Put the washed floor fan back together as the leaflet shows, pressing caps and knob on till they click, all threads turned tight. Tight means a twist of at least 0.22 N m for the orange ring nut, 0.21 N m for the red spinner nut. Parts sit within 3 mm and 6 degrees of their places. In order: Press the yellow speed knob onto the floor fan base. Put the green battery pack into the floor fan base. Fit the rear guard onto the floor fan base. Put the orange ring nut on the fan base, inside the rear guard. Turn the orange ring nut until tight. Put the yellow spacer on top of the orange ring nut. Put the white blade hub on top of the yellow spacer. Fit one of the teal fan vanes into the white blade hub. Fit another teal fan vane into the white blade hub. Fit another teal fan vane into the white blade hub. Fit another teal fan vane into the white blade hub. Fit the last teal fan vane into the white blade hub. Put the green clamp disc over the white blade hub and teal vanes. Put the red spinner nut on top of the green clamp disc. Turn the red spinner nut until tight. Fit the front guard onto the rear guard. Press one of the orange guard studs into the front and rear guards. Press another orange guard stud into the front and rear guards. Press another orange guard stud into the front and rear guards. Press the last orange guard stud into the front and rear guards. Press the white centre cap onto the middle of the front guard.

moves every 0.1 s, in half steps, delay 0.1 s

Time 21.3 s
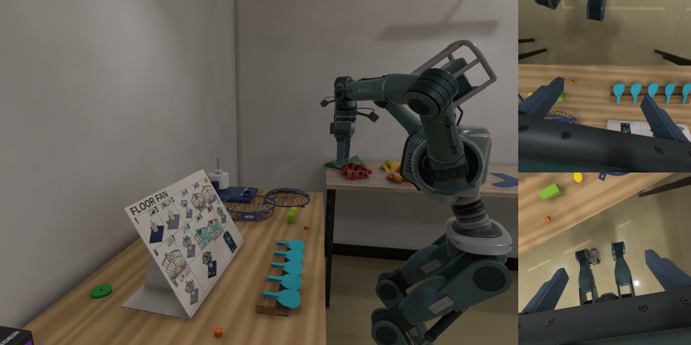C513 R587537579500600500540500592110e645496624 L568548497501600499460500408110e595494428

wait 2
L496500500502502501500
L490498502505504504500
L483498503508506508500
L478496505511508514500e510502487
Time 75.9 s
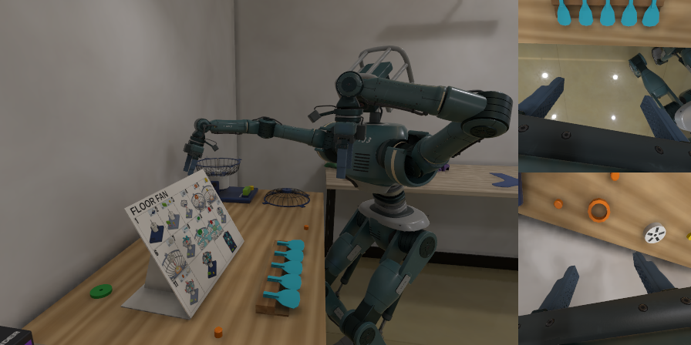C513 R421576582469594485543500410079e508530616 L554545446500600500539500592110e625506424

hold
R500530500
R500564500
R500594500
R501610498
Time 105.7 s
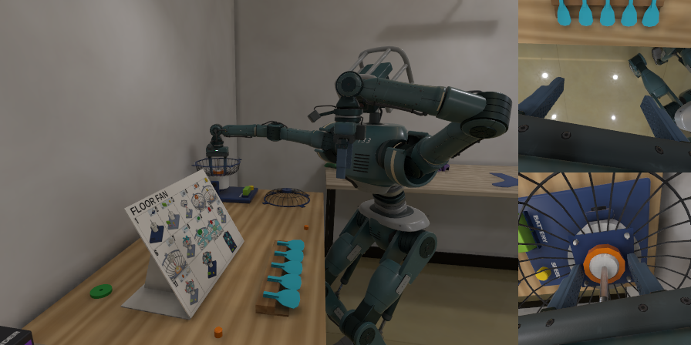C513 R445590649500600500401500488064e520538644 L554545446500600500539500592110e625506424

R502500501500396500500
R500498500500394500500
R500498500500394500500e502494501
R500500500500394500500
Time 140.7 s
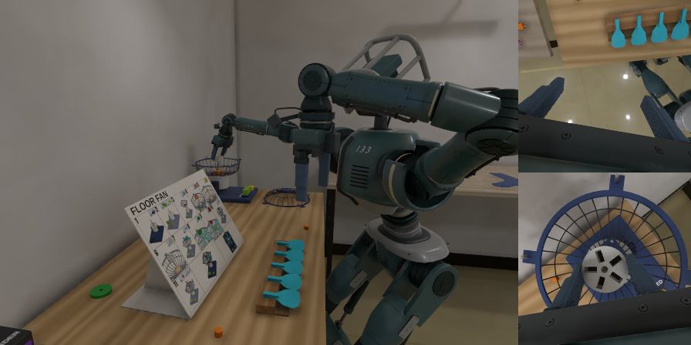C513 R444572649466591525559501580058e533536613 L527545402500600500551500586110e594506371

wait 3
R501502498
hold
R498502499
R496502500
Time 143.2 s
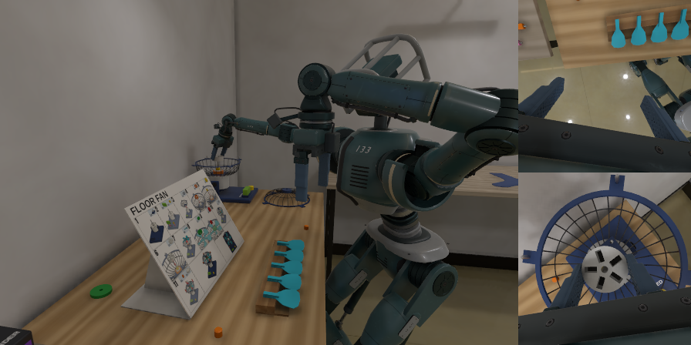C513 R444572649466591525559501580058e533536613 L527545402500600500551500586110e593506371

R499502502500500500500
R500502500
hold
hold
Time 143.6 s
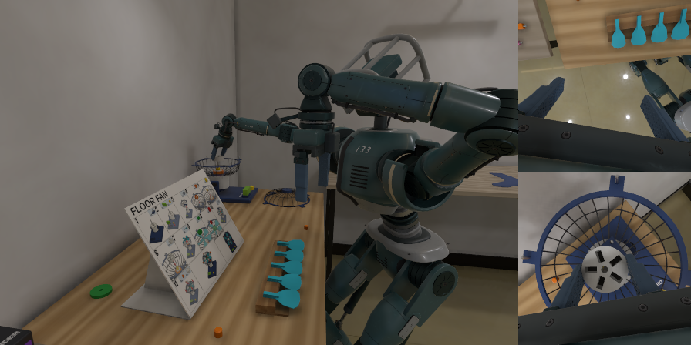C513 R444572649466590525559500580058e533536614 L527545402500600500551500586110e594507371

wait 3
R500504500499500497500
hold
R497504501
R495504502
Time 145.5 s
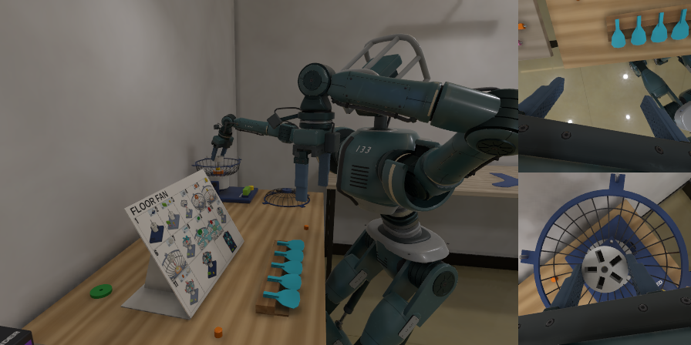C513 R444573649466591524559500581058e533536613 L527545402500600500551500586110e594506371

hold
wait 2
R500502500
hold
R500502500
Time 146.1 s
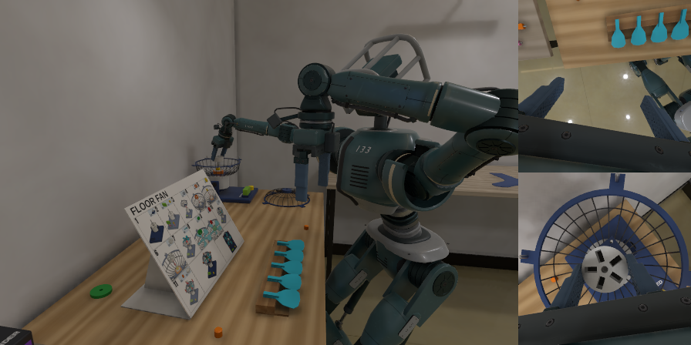C513 R444573649466591525559500581058e533536613 L527545402500600500551500586110e593506371

R500502500
hold
hold
R500514500
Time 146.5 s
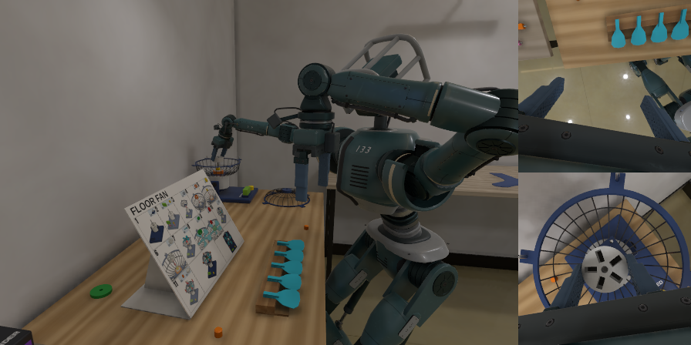C513 R444573649466591525559500581058e533536613 L527545402500600500551500586110e593506371

R500530500
R500536500
R500534500
R500526500
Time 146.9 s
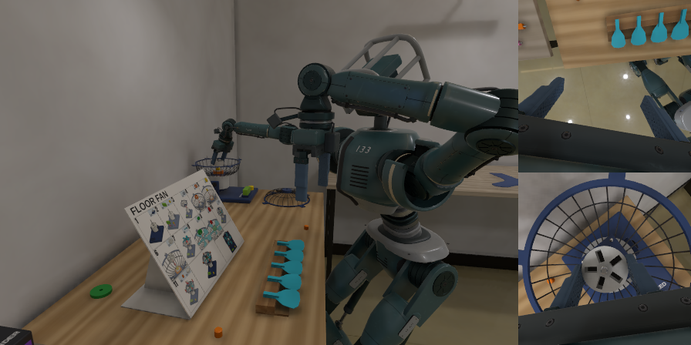C513 R444579649466591524559500581058e534538614 L527545402500600500551500586110e593506371

R501516498
hold
R500502500
hold
hold
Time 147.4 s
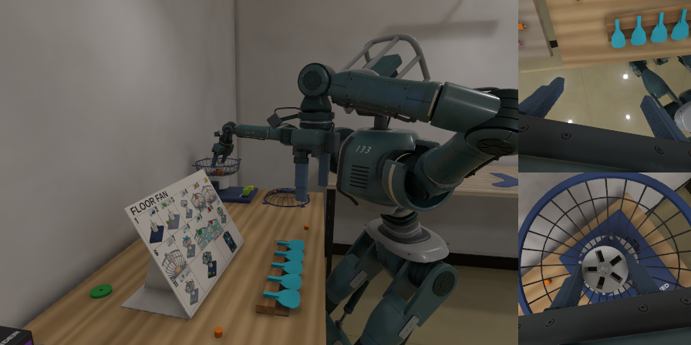C513 R444582649466591525559500581058e534539615 L527545402500600500551500586110e593506371

R500500500500500500516
hold
hold
R500500500
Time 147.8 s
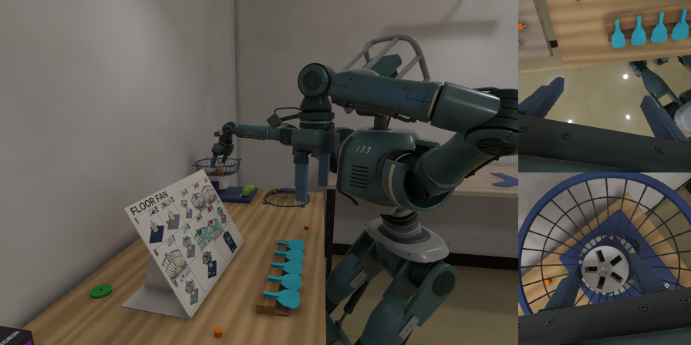C513 R444582649466591525559500581072e534539615 L527545402500600500551500586110e594506371

hold
hold
R500484500
R500454500
R503428488498506499500
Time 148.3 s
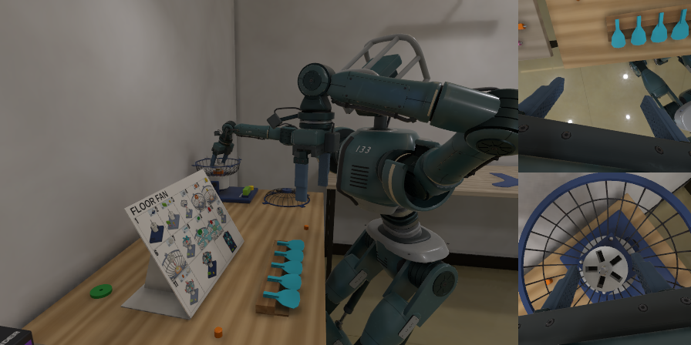C513 R444580649466591525559500581074e534539614 L527545402500600500551500586110e594506371

R511416465497514497500
R524438436496524494460
R537482407492536492460
R544514391491546491460
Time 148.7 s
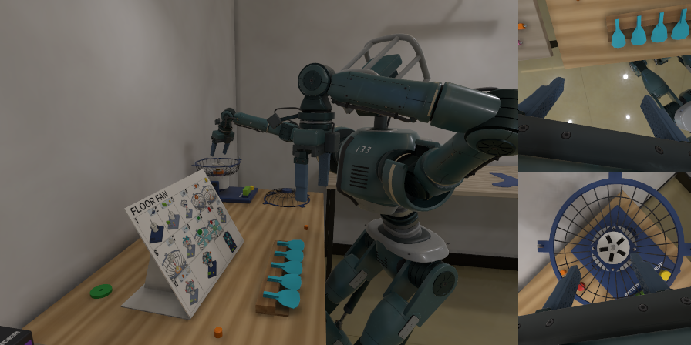C513 R448565639472592526569500572068e534535614 L527545402500600500551500586110e593506371

R546524382489548491467
R546524382488546492500e502498501
R546526381487548494500e499492497
R546526381485548494500e492496494
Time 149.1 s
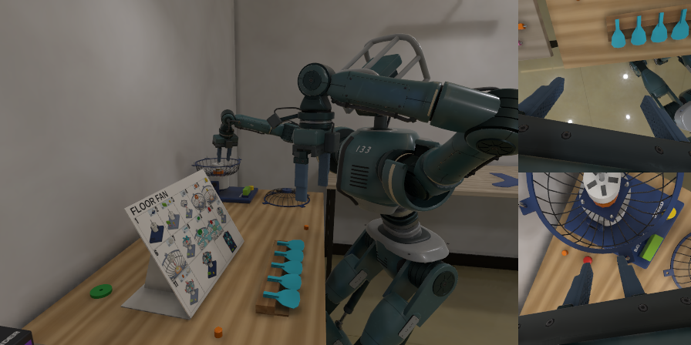C513 R457569614486595527590501544032e536536615 L527545402500600500551500586110e593506371

R546526381485548494500
R546526376485548495500
R545524378484548497500
R544524375484548497500
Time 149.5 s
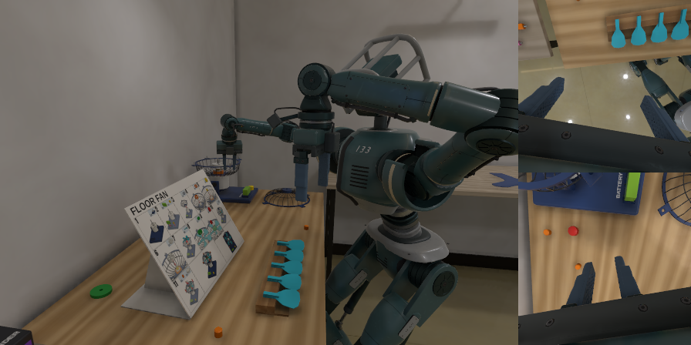C513 R467574588497598520599501510030e534535614 L527545402500600500551500586110e593506371

R544524377485546500500
R544524377484546502500e476490481
R544524377484548502500
R541524378486548502500
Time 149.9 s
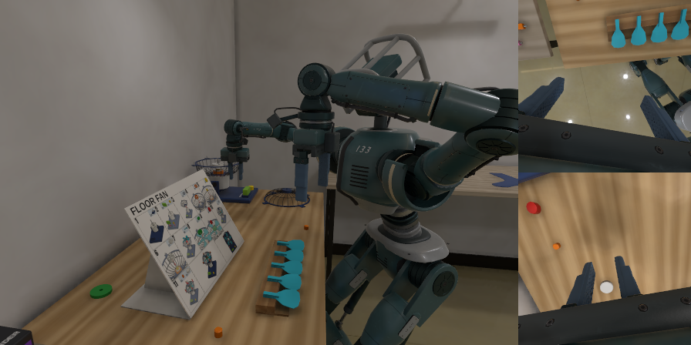C513 R476579563501599510597501476030e529534610 L527545402500600500551500586110e593506371

R541524378486548502500
R540522375487548505500
R541522378486546507500e460486456
R540522380488546508500e457482448
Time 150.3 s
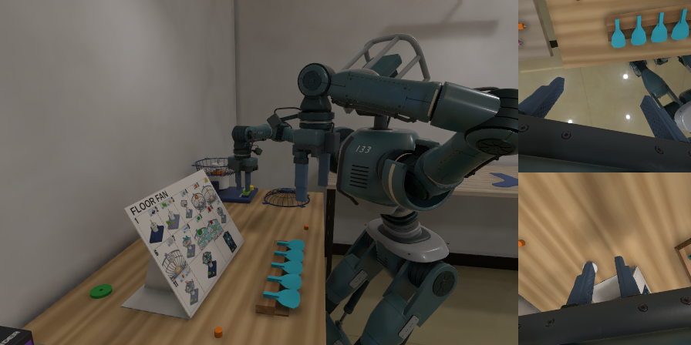C513 R485584536499600501582501443030e521533604 L527545402500600500551500586110e593506371

R538520379488548508500e452486440
R538522379490548509500e448486424
R538522379491548511500e448484411
R537522383492546512500e451484399
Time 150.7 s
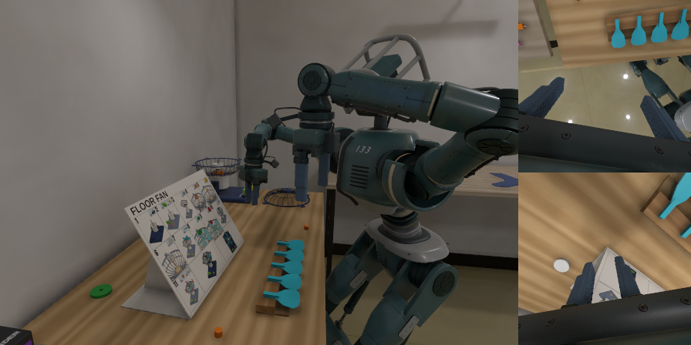C513 R493588511492600495558501418030e511529590 L527545402500600500551500586110e593506371

R538520385492546512500e456484387
R538520385492548512500e465486373
R536520385495548511500
R537520383497548512500
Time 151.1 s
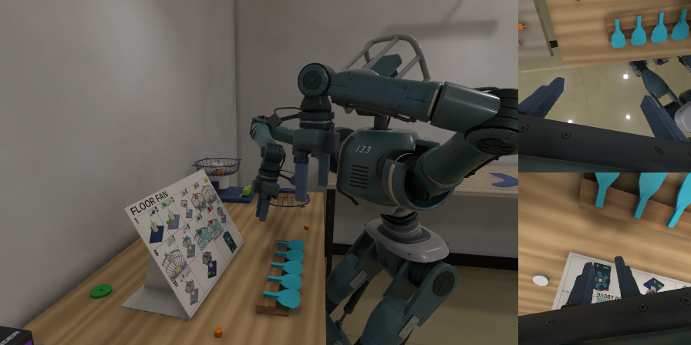C513 R502593483480598496522501403030e500525557 L527545402500600500551500586110e593506371

R538518385496548514500
R536530394499544513500
R531550405500540511500
R524562432499528508500
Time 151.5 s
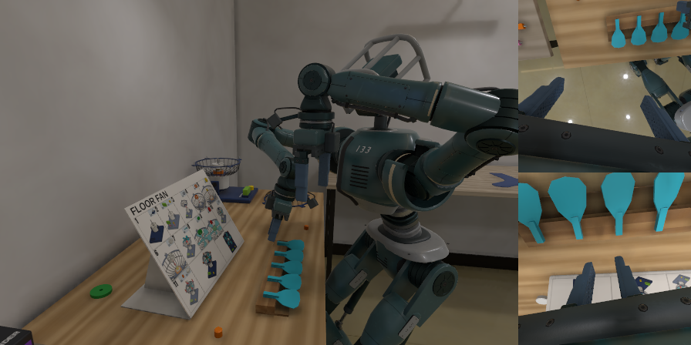C513 R509599462471596503493501400030e501526533 L527545402500600500551500586110e593506371

R513564466499514506500
R504550491
R500524500
R500506500498500499500
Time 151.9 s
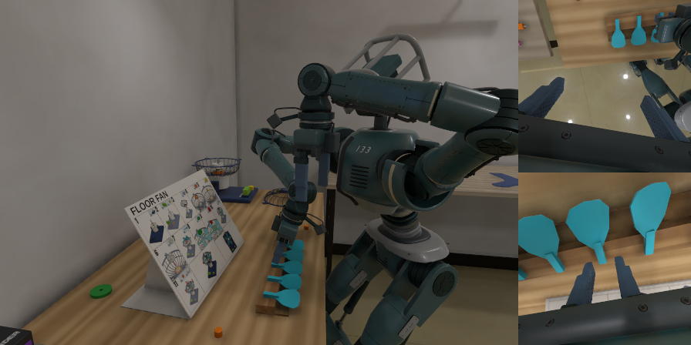C513 R512610455468595506483501402030e504534518 L527545402500600500551500586110e593506371

hold
hold
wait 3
R500498504
R503500508501498498500
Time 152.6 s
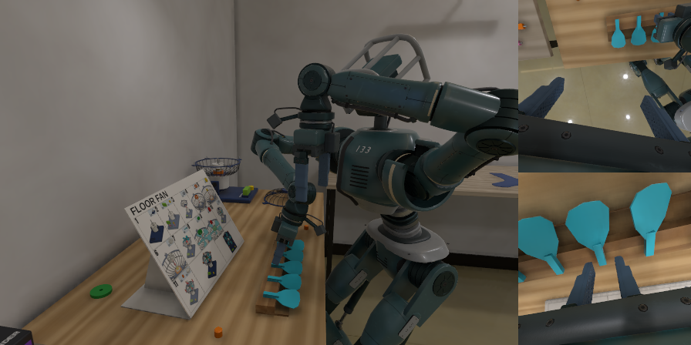C513 R512611455469595505483500402030e504534519 L527545402500600500551500586110e594506371

R502510505e499498502
R501520503
R500524500
R500522500
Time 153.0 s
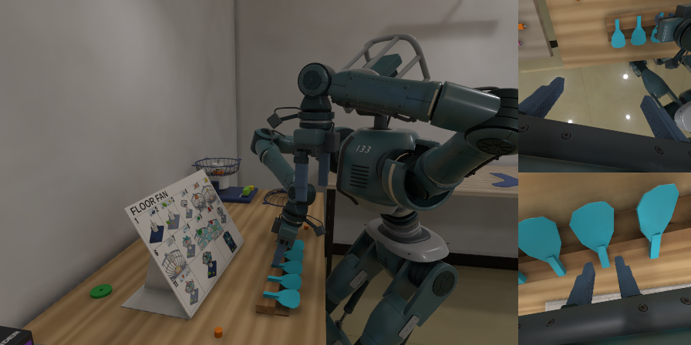C513 R512613456469595506483500401030e504534519 L527545402500600500551500586110e593506371

R500512500
hold
hold
R500500500500500500470
hold
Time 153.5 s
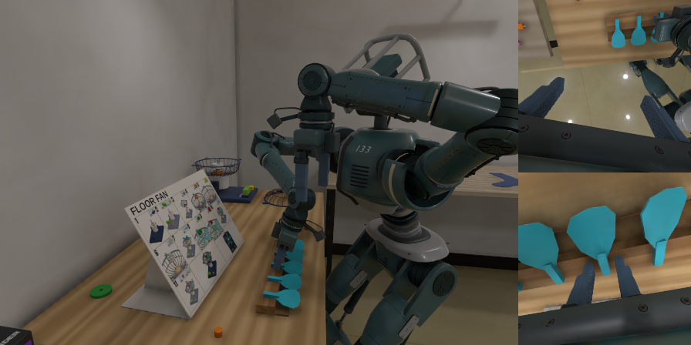C513 R512616456469595506483500401030e504536518 L527545402500600500551500586110e594506371

hold
hold
hold
hold
hold
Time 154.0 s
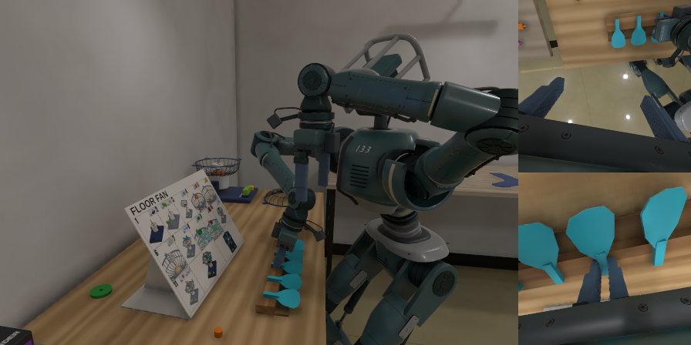C513 R512616456469595506483500401012e504536518 L527545402500600500551500586110e594506371

hold
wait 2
R498468504
R494438513500502500500
R483432547500508500500
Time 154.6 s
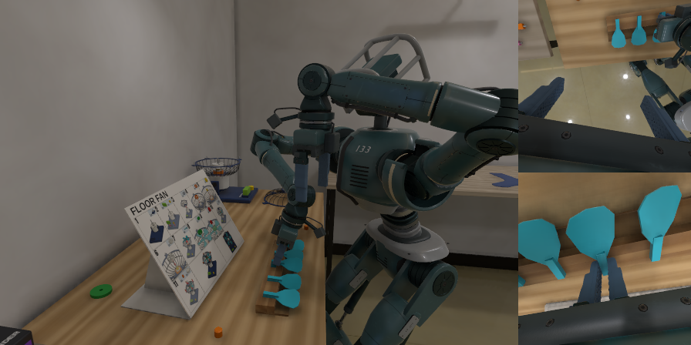C513 R511609457469595505483500401011e503532521 L527545402500600500551500586110e593506371

R472446584501514498500
R464458606501516498500
R461470616501516498500
R461474616500518500500
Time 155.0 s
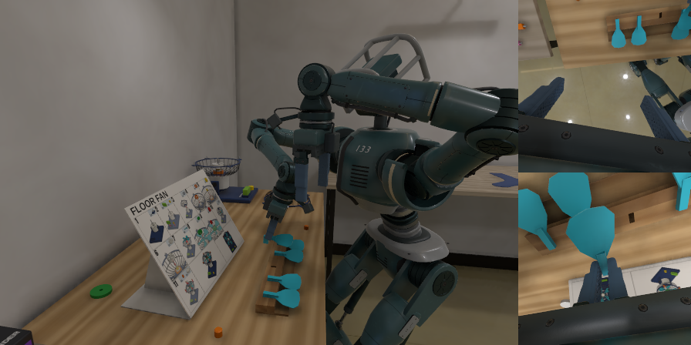C513 R505599478471595508473500404011e500526543 L527545402500600500551500586110e594506371

R460474616501518498500e508478620
R460474614501518498500
R460474614501516498500
R461474618501516498500
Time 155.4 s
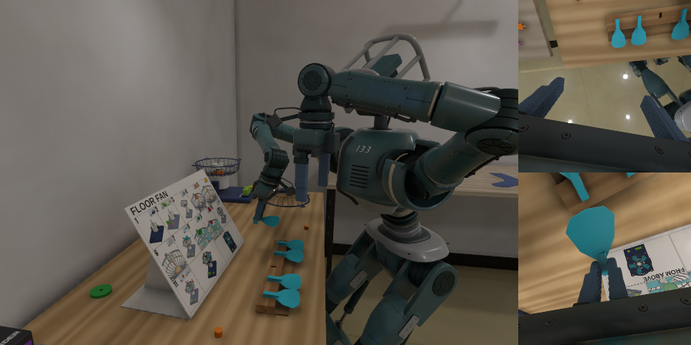C513 R497594500473596511462500408011e502523562 L527545402500600500551500586110e594506371

R461474616500518500500
R460474614500518500500e554504605
R460474614503518499500e557510598
R460474616503516499500e561514588
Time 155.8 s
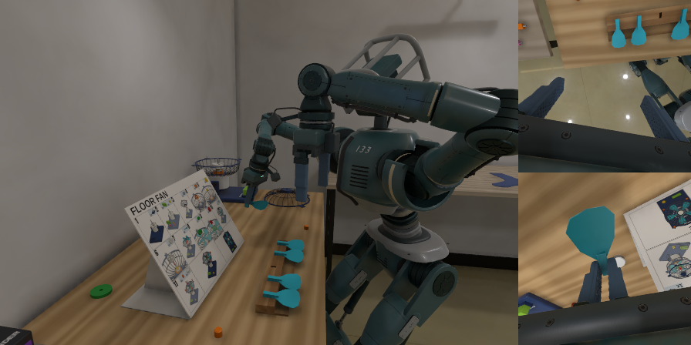C513 R488588528475596515449500414011e515525593 L527545402500600500551500586110e594507371

R460474616500516500500
R460474614500518500500
R460472616500518500500
R460474614500516500500
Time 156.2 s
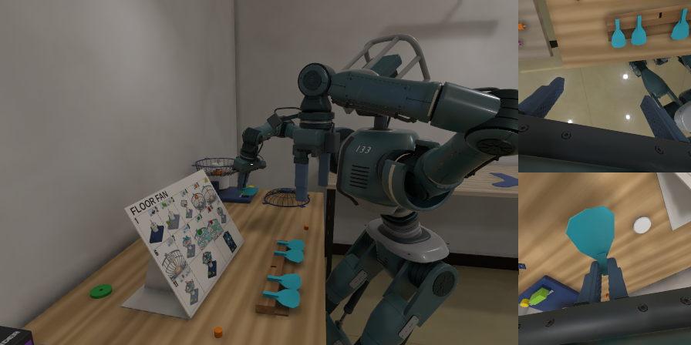C513 R480583550478596517440500420011e525528606 L527545402500600500551500586110e594507371

R460474614502516501500
R460474614502518501500
R460474614500518500500e532510521
R460472614500518500500
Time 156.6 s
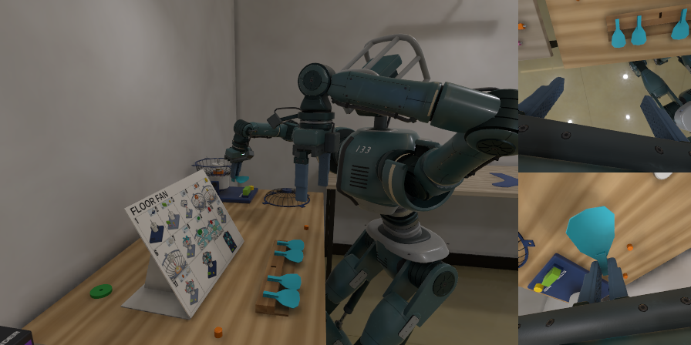C513 R472577574480596519430500429011e536534615 L527545402500600500551500586110e594507371

R461472616502516501500
R461474616502516501500
R460474614500518500500
R459474613501518498500
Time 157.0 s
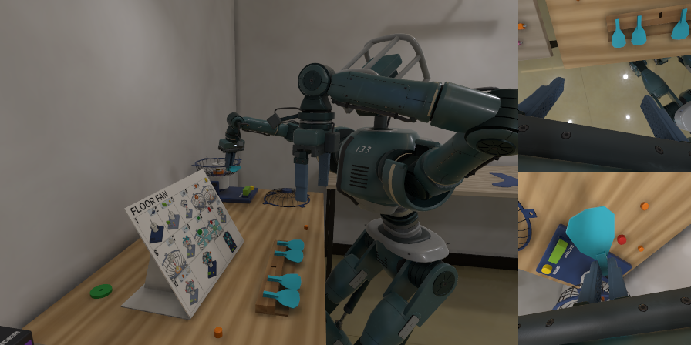C513 R464571600483596520422499438011e540536617 L527545402500600500551500586110e594506371

R459472613503516499500
R460472614502516501500e476472481
R461472612501516503500e466468474
R464480596501514503500
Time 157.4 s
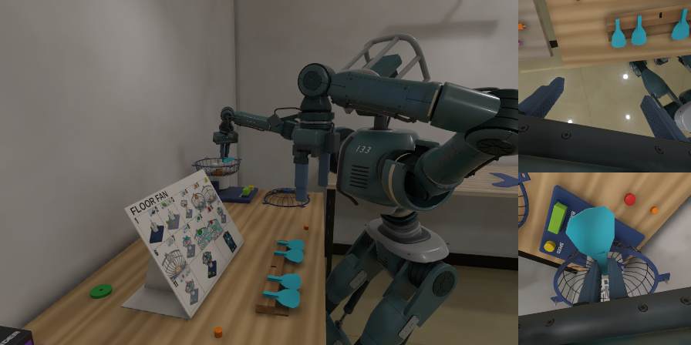C513 R455566625487597521414500448011e536532615 L527545402500600500551500586110e594507371

R469492580502512501500
R472502568504510502500
R479524548504508502500
R488544523
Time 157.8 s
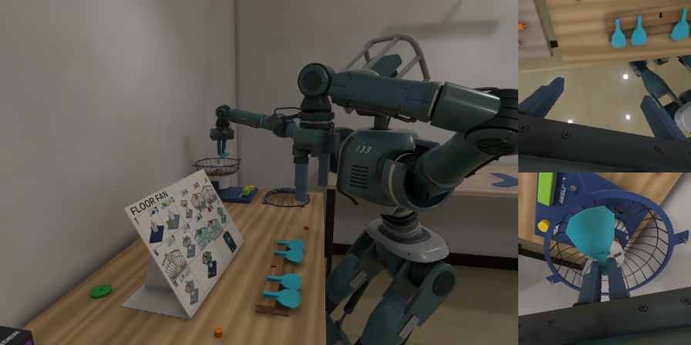C513 R450565641489597522410499456011e527528607 L527545402500600500551500586110e594506371

R492536508
R497514501500500500500
hold
hold
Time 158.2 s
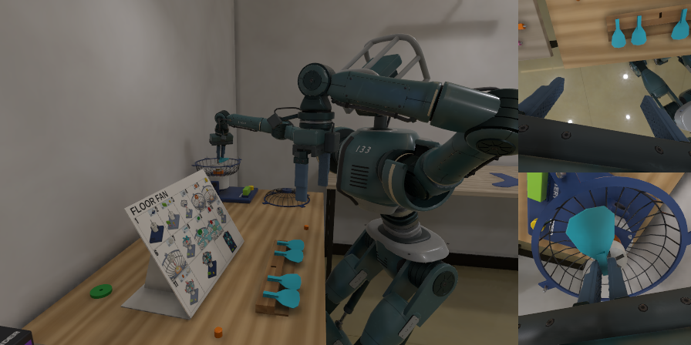C513 R449571644489597523410500457011e525531606 L527545402500600500551500586110e594506371

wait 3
R498502499
R495506496
R493508495
R493508495
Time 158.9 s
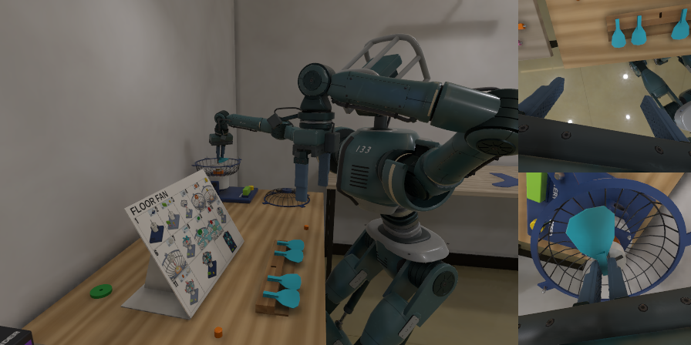C513 R448572643489597523410500457011e524531606 L527545402500600500551500586110e594506371

R497508497500502500500
R499510497
R500512500
R500512500
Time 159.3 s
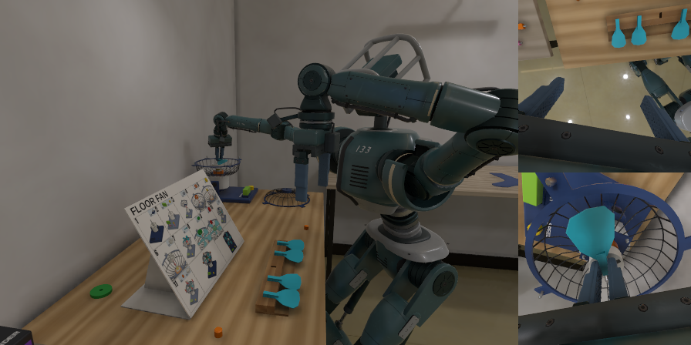C513 R447574642489597523409500458011e524531605 L527545402500600500551500586110e593506371

R500512500
R500516500
R500516500
R500510500
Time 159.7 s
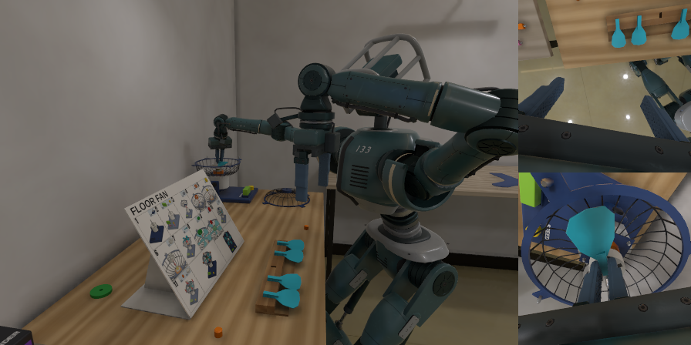C513 R447576642489597523409500458011e524533606 L527545402500600500551500586110e594506371

R501506498
R500504500
hold
hold
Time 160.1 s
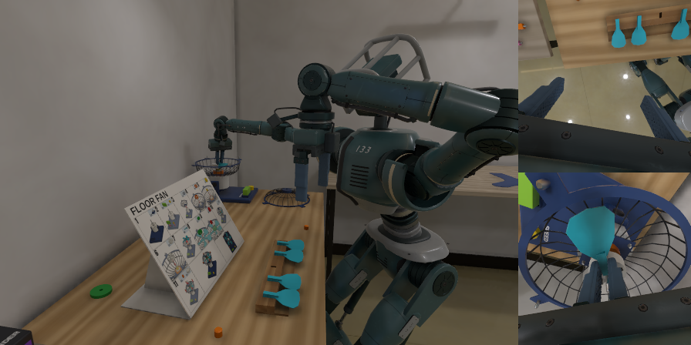C513 R447578642489597523409500458011e524533606 L527545402500600500551500586110e593506371

R501500498500500500511
hold
hold
hold
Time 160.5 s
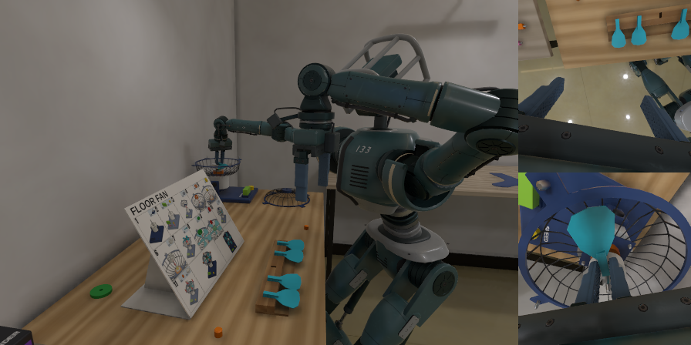C513 R447578642489597523409500458020e525533607 L527545402500600500551500586110e594506371

R500496500
R503470493498498499500
R509446480498496499508
R523456449498494499500
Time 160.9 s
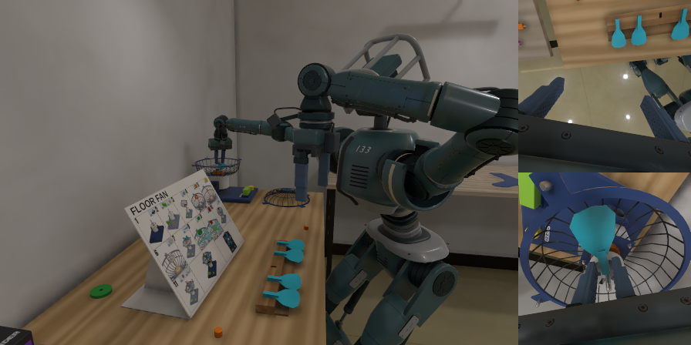C513 R448576641489597523410500457022e525532606 L527545402500600500551500586110e594506371

R536484424495490498500
R546502407493486495500
R552508394493486495500
R554512384493484495500
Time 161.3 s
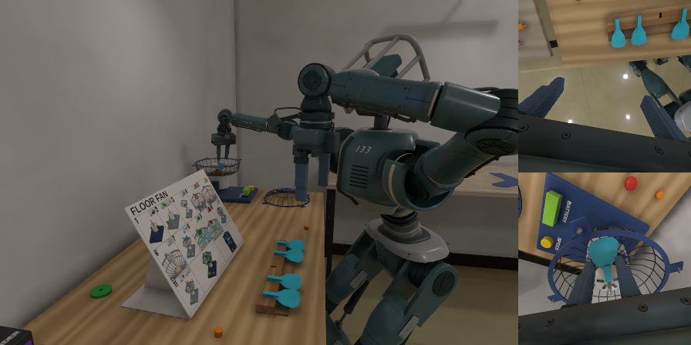C513 R455570627489597519413500451030e534533613 L527545402500600500551500586110e593506371

R554512384491484496500
R556512385492484494500
R556512383492484494500e515500506
R557512381492484494500
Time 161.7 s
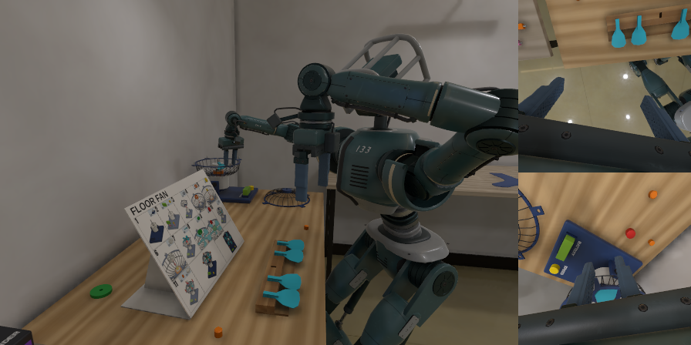C513 R466572603490598514419500441030e541537618 L527545402500600500551500586110e593506371

R557512381490484493500
R557514381491484491500
R555514380492484492500
R551512380492484492500
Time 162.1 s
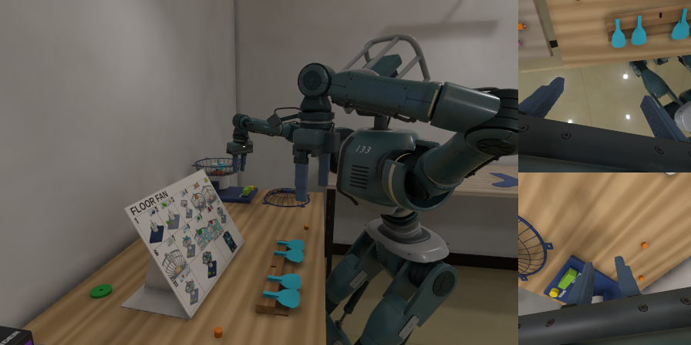C513 R478574578492599508427500432030e541536618 L527545402500600500551500586110e593506371

R549514380492484492500
R545516378492484492500e453466464
R543518379494484493500
R539516377494484493500
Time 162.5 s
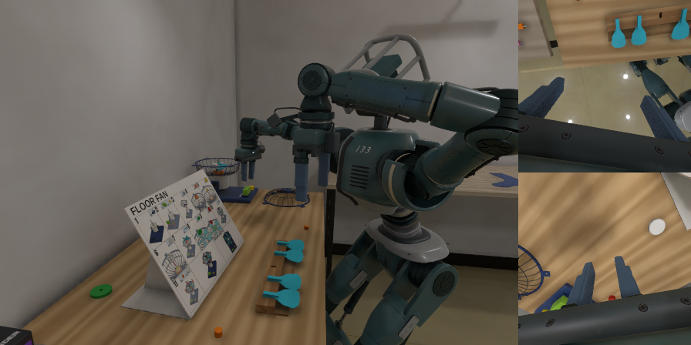C513 R489577552496600504436500423030e533531612 L527545402500600500551500586110e593507371

R535518376492484492500
R531520376492484492500e434468422
R527522374494484493500
R524524373495484491500
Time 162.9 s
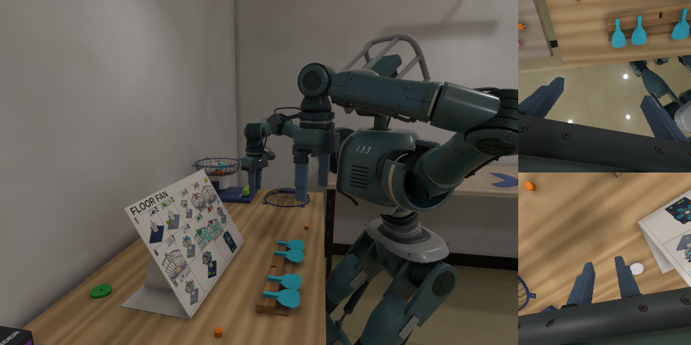C513 R496581527500600500445500416030e519524598 L527545402500600500551500586110e593506371

R521526374495484491500
R518526375494484493500
R518524375494484493500
R517524374494484493500e466506380
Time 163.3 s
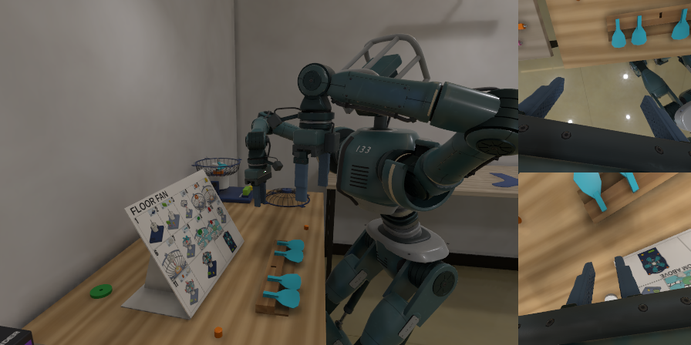C513 R501586500506600498456501410030e506522575 L527545402500600500551500586110e593506371

R517526372494484493500
R517526372495484491500
R517524374495484491500
R518524375496484494500
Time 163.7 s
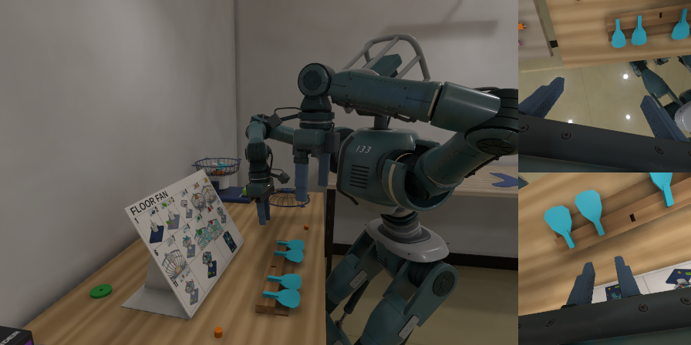C513 R505591474512599497467501406030e500525550 L527545402500600500551500586110e593506371

R518526375496486494500
R516536380496486494500
R515554393496486494500
R512566424497490497500
